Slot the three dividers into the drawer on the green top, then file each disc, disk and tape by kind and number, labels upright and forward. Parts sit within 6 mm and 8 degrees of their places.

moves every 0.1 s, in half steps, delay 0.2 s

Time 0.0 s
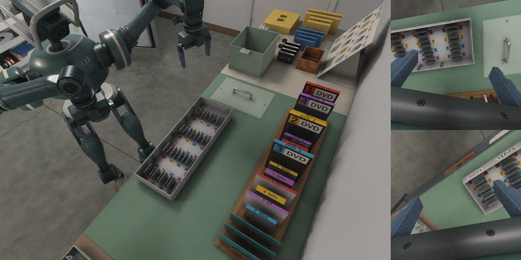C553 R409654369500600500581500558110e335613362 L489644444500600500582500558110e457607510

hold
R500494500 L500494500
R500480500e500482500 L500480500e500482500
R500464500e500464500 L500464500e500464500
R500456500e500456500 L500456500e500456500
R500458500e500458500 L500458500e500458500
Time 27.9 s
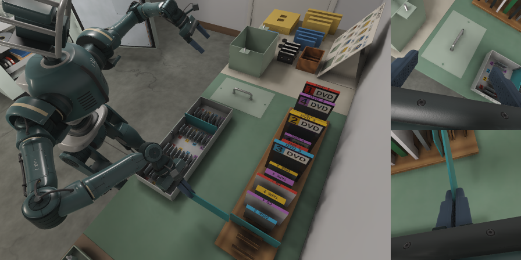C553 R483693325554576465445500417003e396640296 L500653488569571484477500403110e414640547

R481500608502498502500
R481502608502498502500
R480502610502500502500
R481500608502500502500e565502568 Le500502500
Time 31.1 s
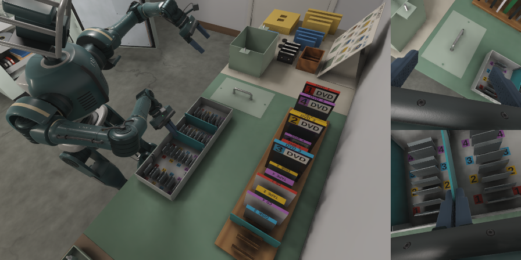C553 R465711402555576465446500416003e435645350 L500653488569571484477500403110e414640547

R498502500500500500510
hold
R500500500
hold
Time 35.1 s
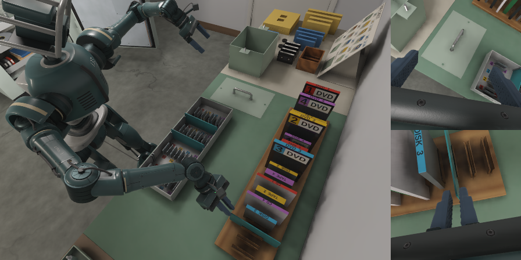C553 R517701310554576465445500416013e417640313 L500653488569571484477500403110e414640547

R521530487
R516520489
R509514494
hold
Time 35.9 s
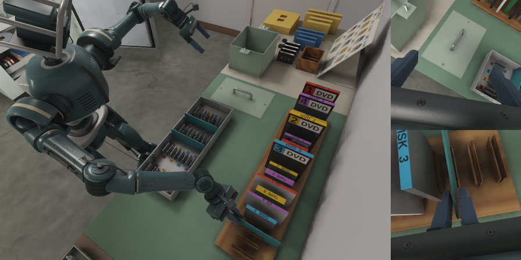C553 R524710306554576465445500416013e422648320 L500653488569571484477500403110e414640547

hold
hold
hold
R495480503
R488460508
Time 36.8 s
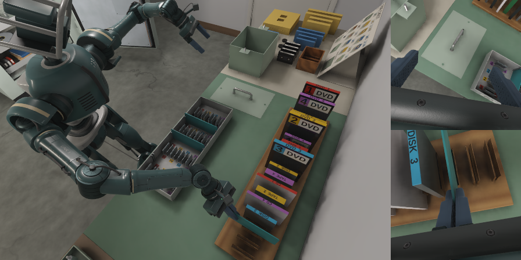C553 R520703308554576465445500416003e419643315 L500653488569571484477500403110e414640547

R425492566
R425492568502500502500e475478479
R423494568501500504500e478478484
R423494568
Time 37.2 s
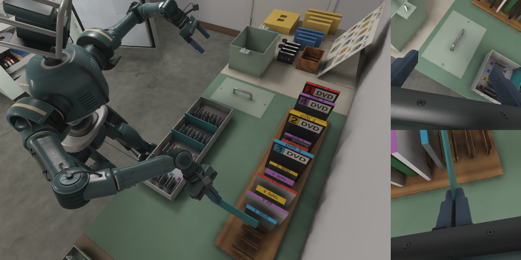C553 R505698321554577465445500416003e411637307 L500653488569571484477500403110e414640547

R423496570502500502500
R425492570502500502500
R425492570502498502500e498488500
R425494570502498502500e505490505
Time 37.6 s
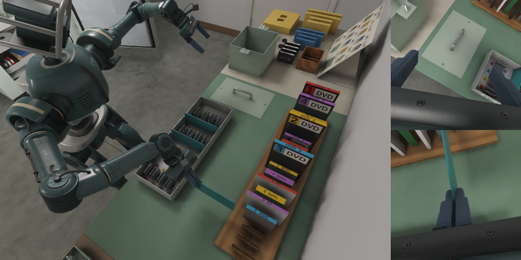C553 R488696335553578466445500416003e407633304 L500653488569571484477500403110e414640547

R423494570502500502500e512494510
R423494570502500502500e519494518
R425494568501500504500e526494525
R425494568e532496528
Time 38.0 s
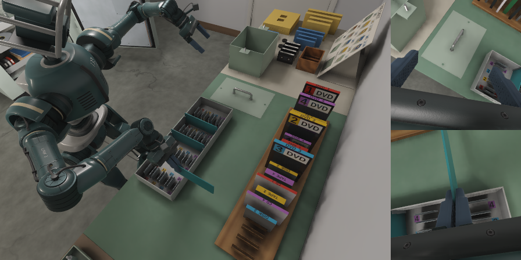C553 R471695350552579467446500416003e408632305 L500652488569571484477500403110e414640547

R427494566502500502500e535498533
R435496560e536498535
R452498544502498502500
R468498529
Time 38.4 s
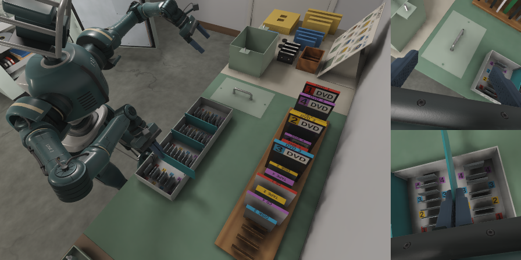C553 R454693365551580468446500416003e414631311 L500653488569571484477500403110e414640547

R483500515
hold
hold
hold
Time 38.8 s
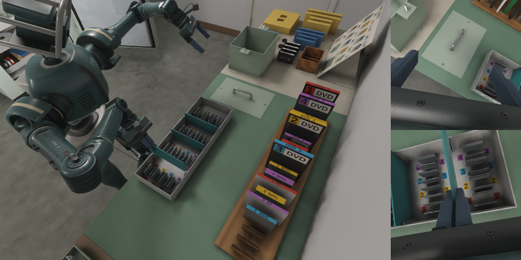C553 R446693371550581469447500415003e418631316 L500653488569571484477500403110e414640547

R500508500
R500518500
R500520500
R500516500
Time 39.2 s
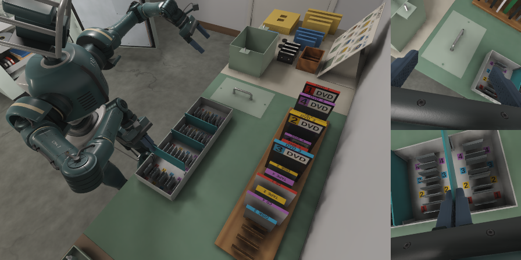C553 R446694372550581469447500415003e418631316 L500653488569571484477500403110e414640547

R502512500
R504512499
R502514498496502497500
R500518500495500493500
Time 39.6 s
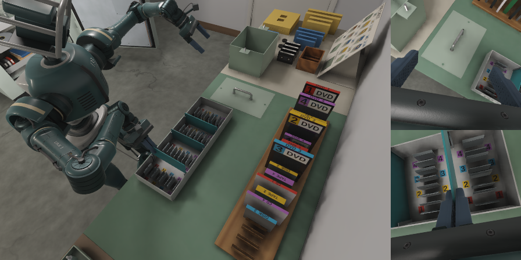C553 R446698371550581469447500415003e419634316 L500653488569571484477500403110e414640547

R498534502495500491500
R496548501495500493500e517528519
R498548502497500495500e515526519
R498538502
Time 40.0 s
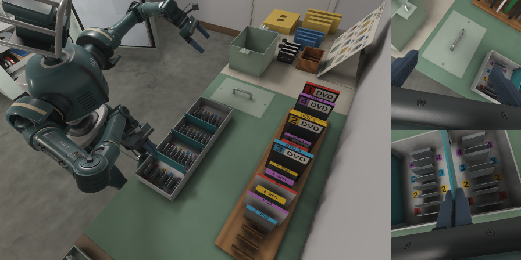C553 R446704372554577466446500416003e421637318 L500653488569571484477500403110e414640547

R498526500
R500514500
hold
hold
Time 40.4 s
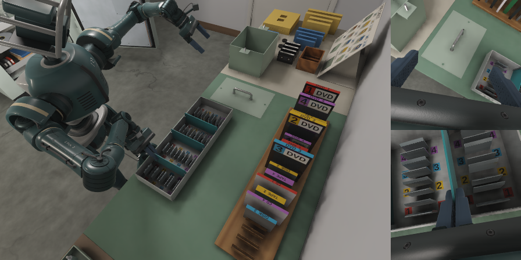C553 R446712372555576465446500416003e423642321 L500653488569571484477500403110e414640547

R500500500500500500510
hold
hold
hold
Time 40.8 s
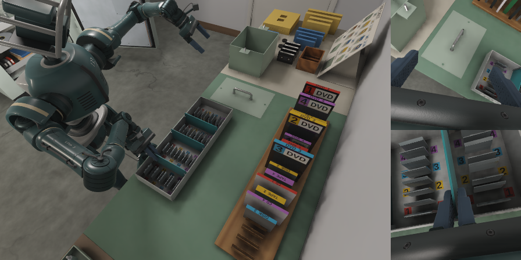C553 R446712372555576465446500416012e423643321 L500653488569571484477500403110e414640547

R498498502
R489484506
R479466513
R483444517e508466514
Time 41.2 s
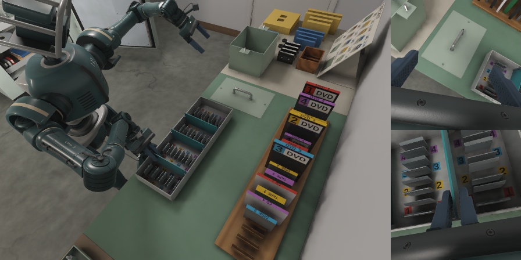C553 R445711372555576465446500416013e423643321 L500653488569571484477500403110e414640547

R495426515500498500500e505430517
R528426501498496500500e490422498
R564438485498496498500e474442475
R586452475498494498500e468462464
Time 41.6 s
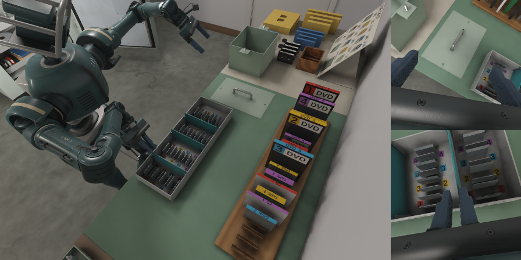C553 R443698375556576466447500415013e424634324 L500653488569571484477500403110e414640547

R594464472498492498507e472474473
R598474473498492498500
R598482473499494496500
R599488471499494496500
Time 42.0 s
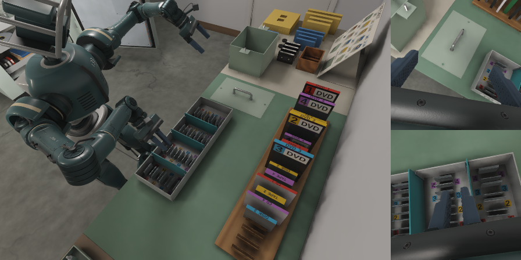C553 R462688370558575468451500413020e419625318 L500653488569571484477500403110e414640547

R599492471499492496500
R600496473499492496500e505502505
R600498473499492496500
R600498473499492496500
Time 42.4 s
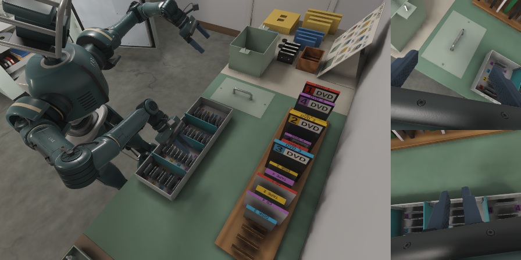C553 R484685364561573470456500410020e417625316 L500653488569571484477500403110e414640547

R598500473498492498500
R594498474498492498500
R585500477499494496500e520508526
R564500483499494496500e518506524
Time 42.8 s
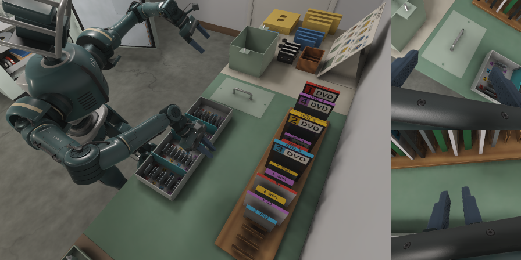C553 R506684359564572473461500408020e420627320 L500653488569571484477500403110e414640547

R543500489
R519502495
hold
hold
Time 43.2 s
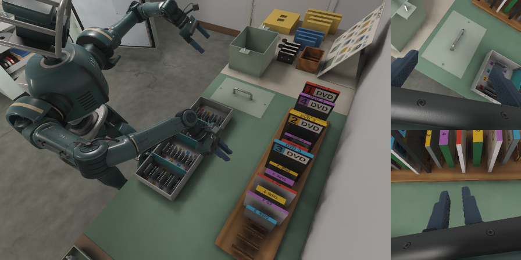C553 R519684355566571474464500407020e424629324 L500653488569571484477500403110e414640547

hold
hold
B501503498
B504508495
B507513493
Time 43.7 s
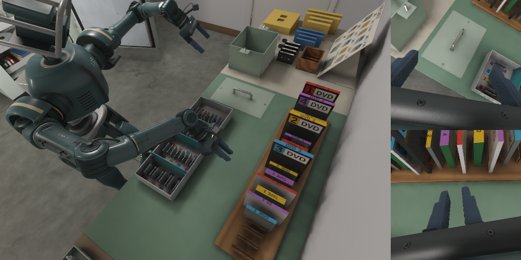C553 R519684355566570474464500407020e424629325 L500653488569571484477500403110e414640547

B510518490
B513523487
R502500500 B515527485
B517530483
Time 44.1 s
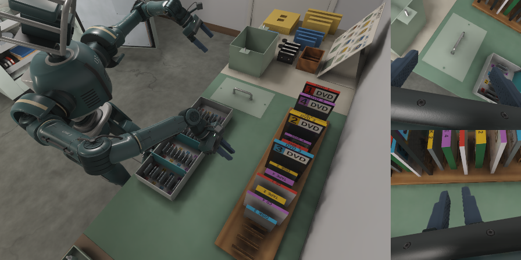C553 R521684356566570473462500408020e426629328 L505653489569571482475500403110e420640551

B519532481
B520534480
B520535480
B520535480
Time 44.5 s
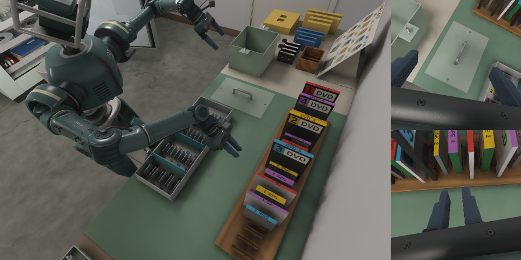C553 R529684359564570469456500410020e433629337 L521653493567571478469500405110e443640560

B520534480
B519533481
B517531482
B516528484
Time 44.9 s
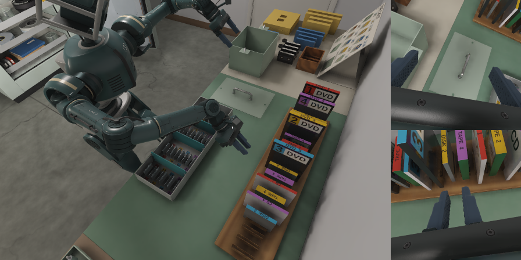C553 R536684362562570466452500413020e438629344 L536653495566571475464500407110e458640566

B514524486
B511520488
B509516491
B506511494
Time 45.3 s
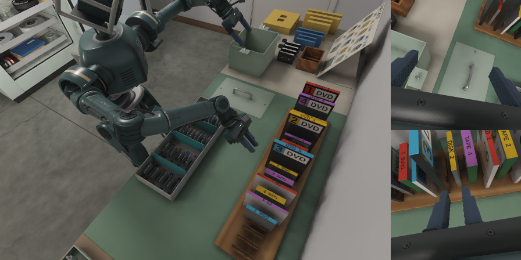C553 R543684363560570463447500415020e444629351 L549653497565571471459500409110e475640571

B503505497
hold
hold
hold
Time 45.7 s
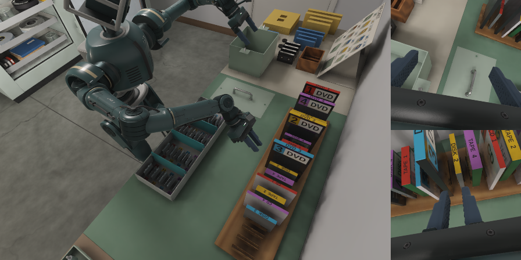C553 R546684364560570461445500416020e447629353 L555653497564571470458500409110e482640573

hold
R508512491
R515522482
R518526481
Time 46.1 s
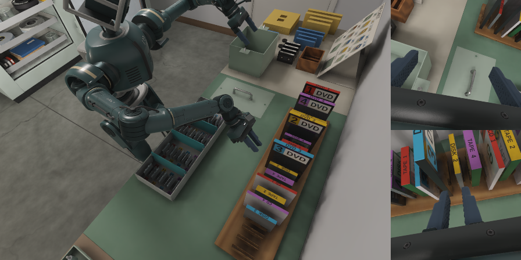C553 R545684364560570461445500416020e446629353 L554653497564571470458500409110e482640573

R513522484
R508512491
hold
hold
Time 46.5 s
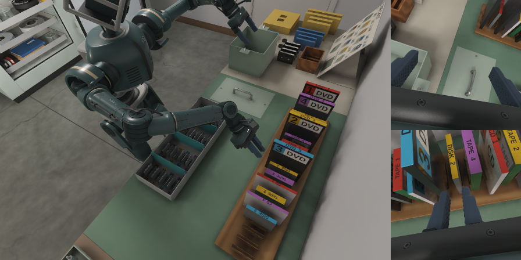C553 R549689360560570461445500416020e448633354 L554653497564571470458500409110e482640573

R500500500500502500500
hold
R500500500500500500500
R500502498
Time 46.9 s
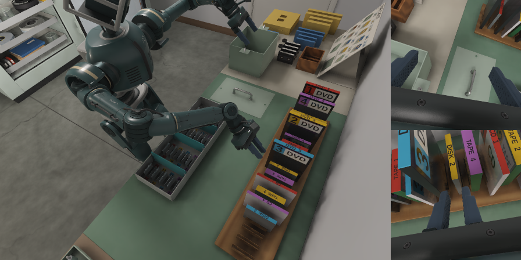C553 R549689359559570461445500417020e448633354 L554653497564571470458500409110e482640573

R509512494
R519524487
R527532483
R528536481
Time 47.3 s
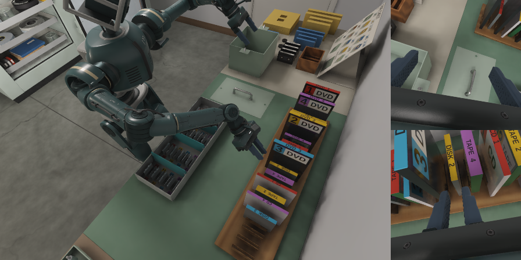C553 R551692358559570461445500417020e450636356 L554653497564571470458500409110e482640573

R528534481
R527532483
R523528484
R519522487
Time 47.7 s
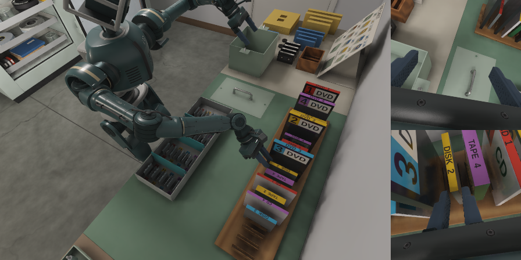C553 R557699354559571461445500417020e453640359 L554653497564571470458500409110e482640573

hold
R502502498
R500500500
R500500500500500500480
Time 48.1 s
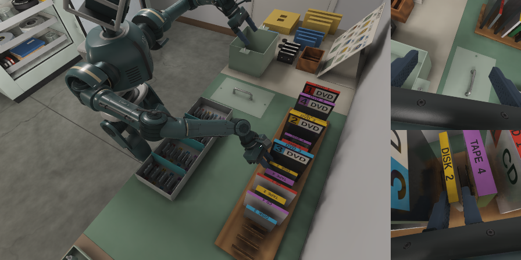C553 R560703352559570461445500417020e456645364 L554653497564571470458500409110e482640573

hold
hold
hold
hold
hold
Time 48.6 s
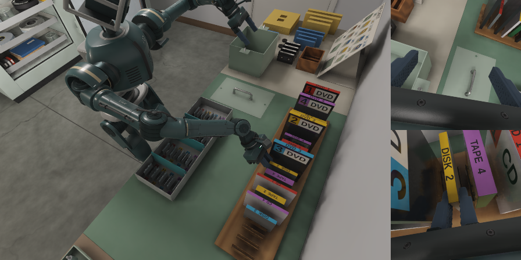C553 R560703352559570461445500417012e456645364 L554653497564571470458500409110e482640573

R495478505
R486456512
R463440526500496500500
R442438541500492500500e458440450
R426448550500490500500
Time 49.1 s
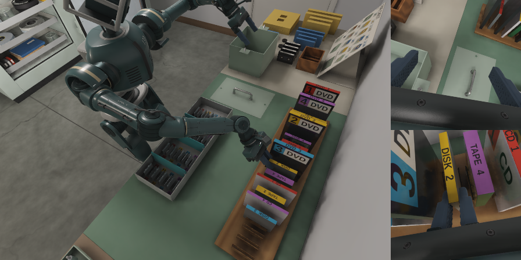C553 R559698353559570461445500417012e454642361 L554653497564571470458500409110e482640573

R417462558500488502500
R414468560500486502500
R414470560500484502500
R414472562501480504500e452466471
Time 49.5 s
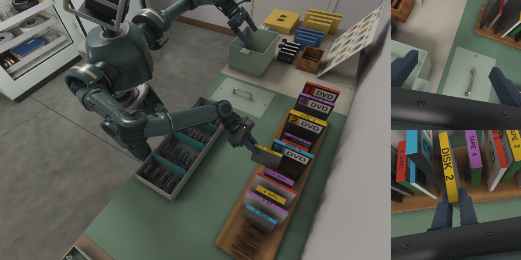C553 R541686366563570466453500412012e441629348 L554653497564571470458500409110e482640573

R419476559499476504500
R428486548499470504500
R443494537499464504500
R454498528501462504500
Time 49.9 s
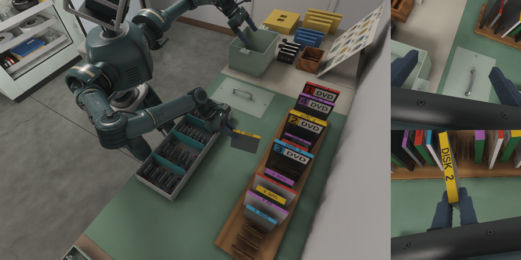C553 R524680377566571475465499406012e433624343 L554653497564571470458500409110e482640573

R459500527499462504500
R459502527499462504500e456496482
R459502525499462504500e458496484
R457500525499462504500e456498484
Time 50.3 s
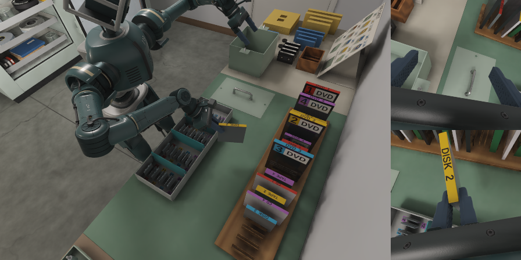C553 R513679384568573493493497400012e422624337 L554653497564571470458500409110e482640573

R457500525499462504500e456500484
R457502525500464502500e461500489
R457500525500464502500
R457500525501462504500
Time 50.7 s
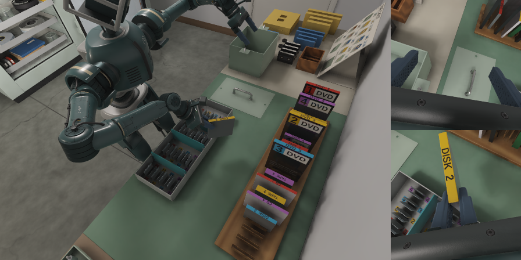C553 R503680389565575512522497402012e413623333 L554653497564571470458500409110e482640573

R457500525499462504500
R457500525499464504500
R455500525499464504500
R453500524499462504500
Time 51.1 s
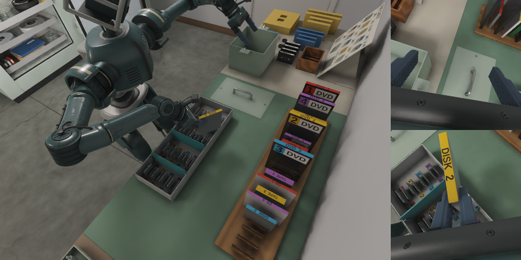C553 R494680395557576530549497413012e405624331 L554653497564571470458500409110e482640573

R455502523500462502500
R458500521500464502500
R460500521499466504500
R469500515500474502500
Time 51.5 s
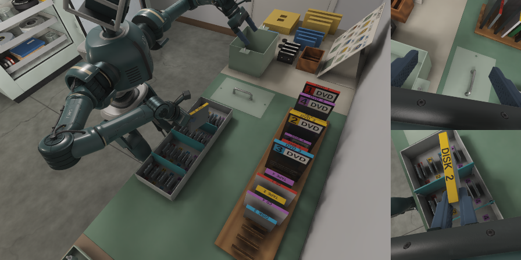C553 R483680400545578544571498430012e400626330 L554653497564571470458500409110e482640573

R480500509500484502500
R489500504500492500500
hold
hold
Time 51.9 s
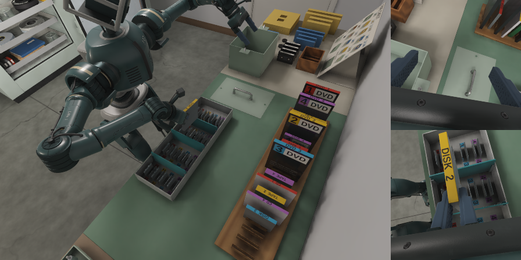C553 R476680403534579551584500446012e398628329 L554653497564571470458500409110e482640573

hold
R500510502e502498500
R500520502e504498501
R500520500
